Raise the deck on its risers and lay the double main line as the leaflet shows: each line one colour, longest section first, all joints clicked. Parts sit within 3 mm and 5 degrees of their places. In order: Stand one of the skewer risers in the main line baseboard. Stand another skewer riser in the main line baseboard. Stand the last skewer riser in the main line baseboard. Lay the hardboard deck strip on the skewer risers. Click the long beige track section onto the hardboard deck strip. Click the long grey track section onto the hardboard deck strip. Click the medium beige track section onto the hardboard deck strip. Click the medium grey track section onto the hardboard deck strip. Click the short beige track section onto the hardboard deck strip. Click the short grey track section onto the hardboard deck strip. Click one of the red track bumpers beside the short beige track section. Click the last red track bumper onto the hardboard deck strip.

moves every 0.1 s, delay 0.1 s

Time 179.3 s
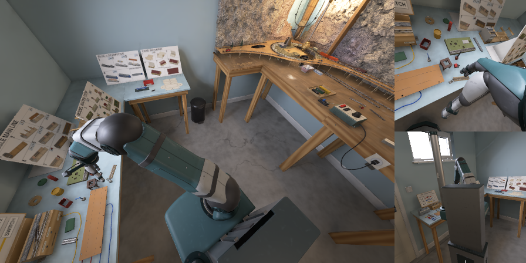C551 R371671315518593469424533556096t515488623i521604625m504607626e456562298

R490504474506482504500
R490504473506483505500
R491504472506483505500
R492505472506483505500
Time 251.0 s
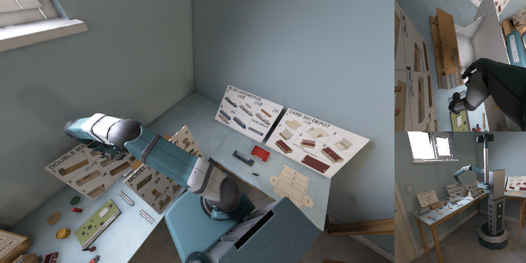C551 R384666333476595480597524500027t516518607i516576608m506544574e448579309

R493508452497490492500
R499511452498490493500
R505514453498490493500
R511518455498491493500
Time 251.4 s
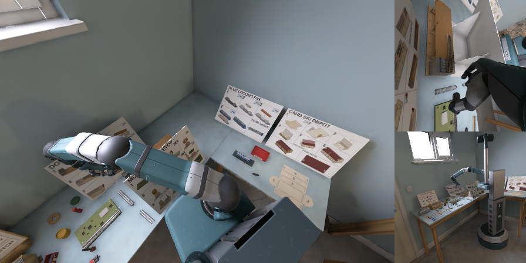C551 R382670311490596475598514513027t516518607i516576608m506544574e442585299

R514522458499492493500
R518528462499492493500
R520532468499493494500
R518534477499495496500
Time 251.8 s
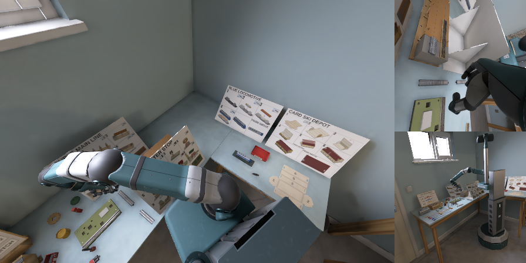C551 R389681293504596473597504525027t516518607i516576608m506544574e439587289

R514533484499496497500
R509530491
R505526495500499499500
R503521498
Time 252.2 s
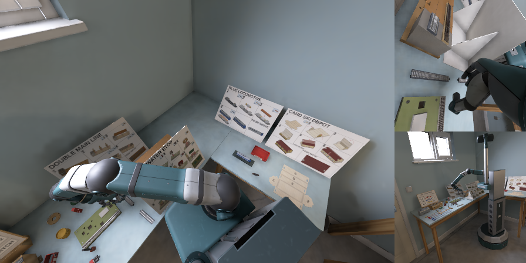C551 R394696286509596472595500530027t516518607i516576608m506544574e437594284

R502515500
R501507501
R500502501
hold
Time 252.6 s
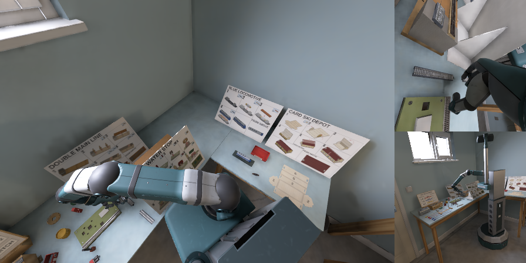C551 R394700286509596472595500530027t516518607i516576608m506544574e436597284

hold
R504503506500501500500
R508507512500503500500
R510512517500504500500
R509517517500504500500
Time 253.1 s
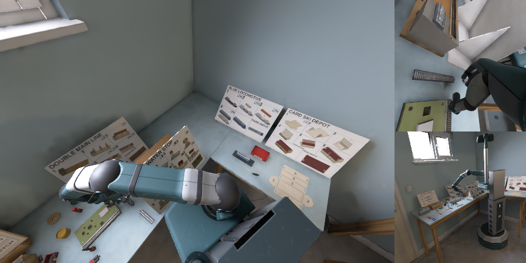C551 R396701289508596472596500528027t516518607i516576608m506544574e436597286

R507522512
R504524505500501500500
R502521502
R500516500
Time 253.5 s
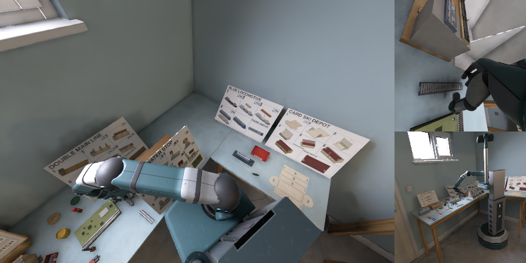C551 R399710294508595471597500524027t516518607i516576608m506544574e435601290

R500510500
R500505500
R500502500
R500502500
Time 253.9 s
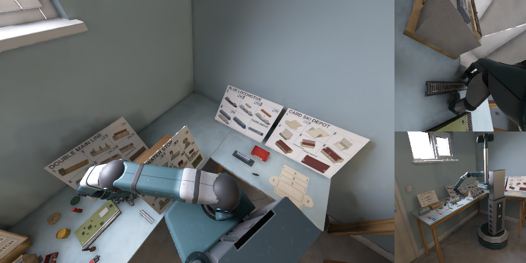C551 R399715294508596471597500524027t516518607i516576607m506544574e435605290

hold
hold
R500500501t501505500i500495501
R500499501
hold
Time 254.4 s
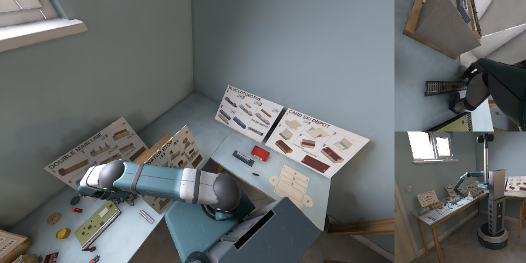C551 R399715294508596472597499524024t516520607i516574607m506544574e435605290

Ri500495500
Rt500501500i501495500
Rt500498500i501495500
R500500500t500496500i501495500
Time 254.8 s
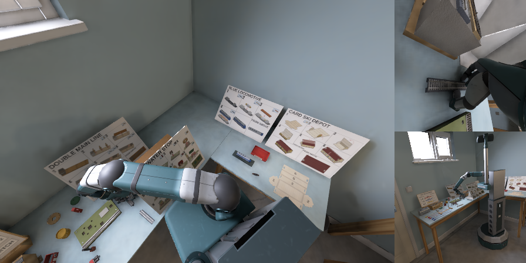C551 R399714294507596471597500524018t517523607i517568608m506544574e435605290

Ri500495500
Ri500495500
Ri500495500
Ri501495500
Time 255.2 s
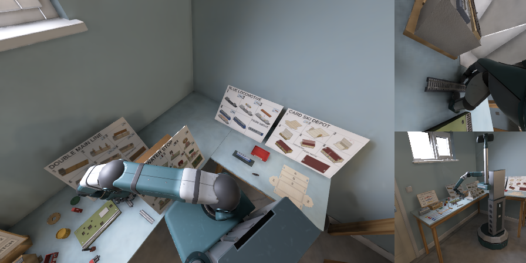C551 R399714294507596471597500524019t517519607i518562608m506544574e435605290

Ri501495500
Ri501495500
Rt500502500i500500499
Rt500504499i500499498m500500498
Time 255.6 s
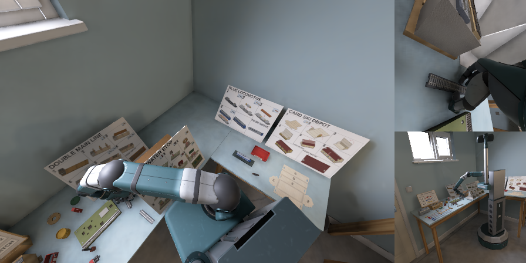C551 R399714294507596471597500524017t517519607i519558608m506544574e435605290

Rt500504499i500499498m500500497
Rt500504499i500497499m500500497
Rt500501500i500498500m500500497
Rt500501500m500500497
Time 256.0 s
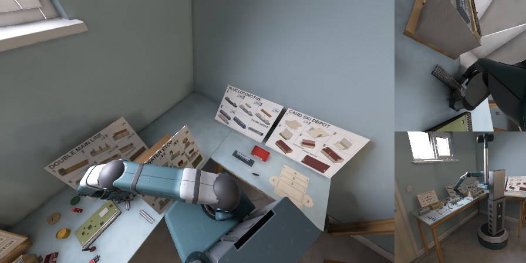C551 R399715294507596471597500524012t517523606i519557607m506544571e435605290

Ri500498500m500500497
Rt500501500
R500498500i500497500
R500495500t500502499
